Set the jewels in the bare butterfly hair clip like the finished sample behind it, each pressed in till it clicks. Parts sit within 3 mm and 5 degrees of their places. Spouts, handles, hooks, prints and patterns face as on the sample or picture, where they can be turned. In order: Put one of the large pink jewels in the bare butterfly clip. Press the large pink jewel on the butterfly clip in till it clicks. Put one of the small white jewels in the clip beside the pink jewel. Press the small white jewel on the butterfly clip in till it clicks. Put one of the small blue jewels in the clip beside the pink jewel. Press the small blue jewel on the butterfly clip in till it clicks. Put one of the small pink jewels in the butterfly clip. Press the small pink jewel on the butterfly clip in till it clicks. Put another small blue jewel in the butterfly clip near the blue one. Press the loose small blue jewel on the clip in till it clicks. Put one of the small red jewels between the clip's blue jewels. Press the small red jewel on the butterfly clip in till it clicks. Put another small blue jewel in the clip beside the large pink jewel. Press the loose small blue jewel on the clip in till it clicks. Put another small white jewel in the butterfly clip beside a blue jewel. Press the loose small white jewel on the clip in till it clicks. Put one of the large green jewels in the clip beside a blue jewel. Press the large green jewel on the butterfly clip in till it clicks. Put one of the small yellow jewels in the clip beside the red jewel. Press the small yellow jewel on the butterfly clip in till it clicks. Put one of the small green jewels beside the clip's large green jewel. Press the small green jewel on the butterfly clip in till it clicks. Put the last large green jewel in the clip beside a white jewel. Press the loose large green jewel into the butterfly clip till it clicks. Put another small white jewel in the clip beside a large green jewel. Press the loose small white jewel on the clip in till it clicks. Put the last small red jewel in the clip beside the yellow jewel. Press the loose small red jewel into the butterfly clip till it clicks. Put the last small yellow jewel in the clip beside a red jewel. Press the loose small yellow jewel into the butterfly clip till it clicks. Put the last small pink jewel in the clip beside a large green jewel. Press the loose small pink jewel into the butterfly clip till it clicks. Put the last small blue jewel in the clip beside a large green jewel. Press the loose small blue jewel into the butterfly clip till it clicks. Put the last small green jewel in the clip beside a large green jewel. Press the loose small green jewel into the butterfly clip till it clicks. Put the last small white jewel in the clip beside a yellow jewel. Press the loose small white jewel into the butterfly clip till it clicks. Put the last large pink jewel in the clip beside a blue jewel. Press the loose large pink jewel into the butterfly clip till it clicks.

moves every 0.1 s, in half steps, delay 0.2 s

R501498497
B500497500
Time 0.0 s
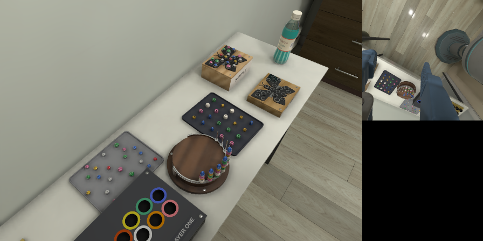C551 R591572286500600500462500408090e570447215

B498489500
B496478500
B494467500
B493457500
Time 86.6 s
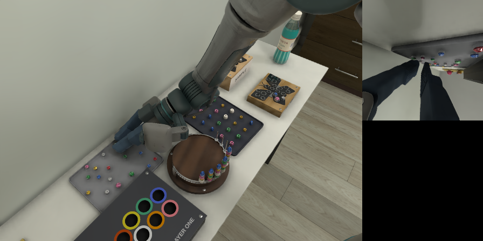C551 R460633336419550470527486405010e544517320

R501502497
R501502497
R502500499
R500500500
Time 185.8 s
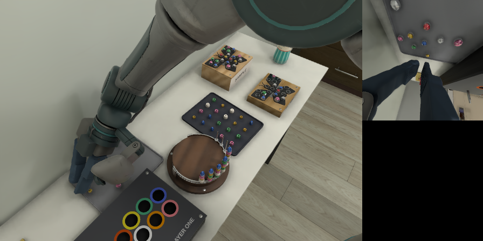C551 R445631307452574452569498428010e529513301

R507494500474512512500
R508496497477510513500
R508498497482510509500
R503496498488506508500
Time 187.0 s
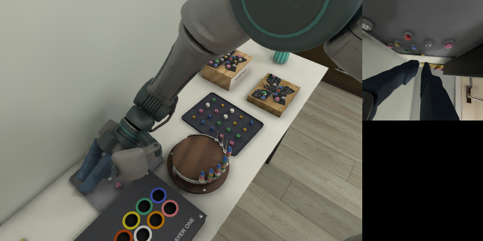C551 R447630307436551442561486422010e531520309

R499516491500486500500
R499512496500492500500
R501506497
R501504497
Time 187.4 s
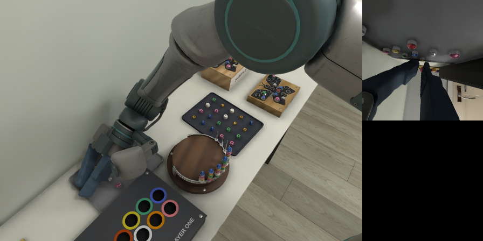C551 R446634306445551434570486430010e529527310

hold
R499500498
hold
R500498500
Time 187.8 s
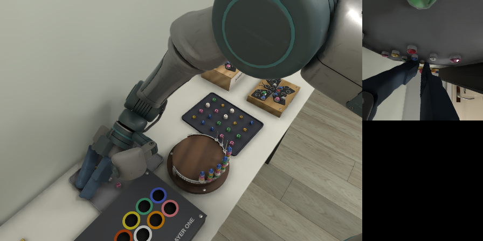C551 R446635306445551433570485431010e529529310

hold
hold
R499498498500500500503
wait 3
R502498499501500502503
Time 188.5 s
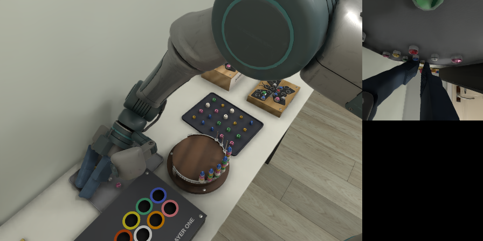C551 R446635306445550433571485431010e529530310

R502498499501500502503
R502498499500500500497
hold
hold
R501498497502500499497
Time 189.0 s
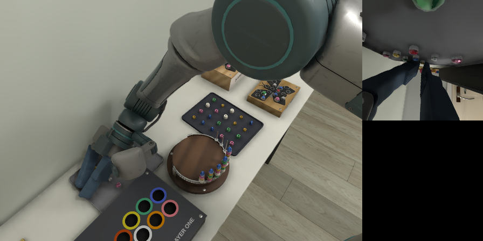C551 R446635306445550433571485431007e529530311

hold
hold
R502494499
R502488499
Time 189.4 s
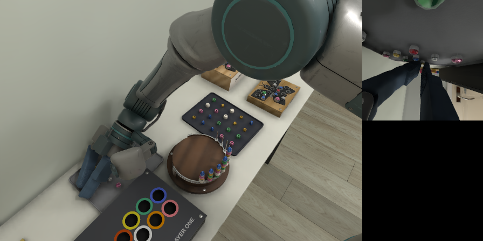C551 R446635306445551433571485431006e529529310

R502480499
R504476499
R504482499
hold
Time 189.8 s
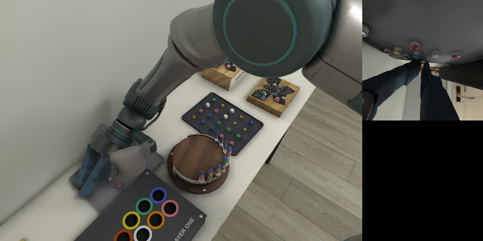C551 R446634306445551434571485431006e529528310

hold
hold
R513480506
R527464515500502500500
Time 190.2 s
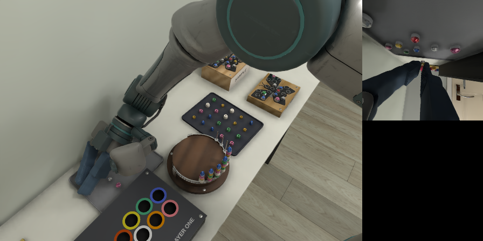C551 R446632306445551434571485431006e529526310

R551452533
R572454543500504500500
R586464553500504500500
R592478554500504500500
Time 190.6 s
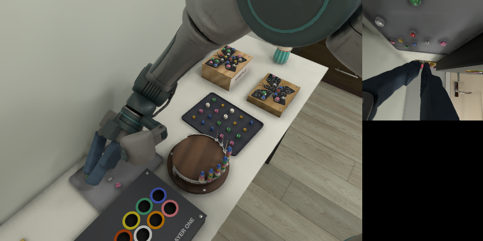C551 R453625311444551434570485430006e533520312

R591490557500504500500
R591494557500504500500
R594498558500504500500
R594498558500504500500
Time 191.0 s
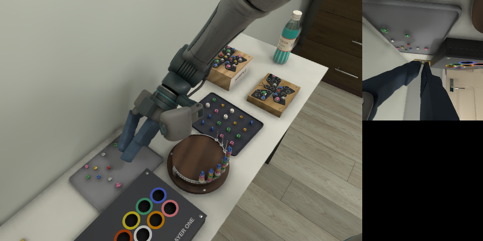C551 R469621321442551436567486427006e545513319

R594498558500504500500
R593498556
R591498557501504497500
R591498557501504497500
